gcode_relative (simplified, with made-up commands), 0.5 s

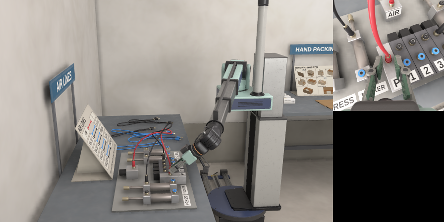R 525 798 900, 68 -24 -69, -33 -94 0, 26. Base. Camera 632 2211 1591, -5 -96 -28, -100 6 -1

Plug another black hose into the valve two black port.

G91 G1 X-58.4 Y-55.6 Z41.4 A1.8 B5.4 C0.9 S25.6
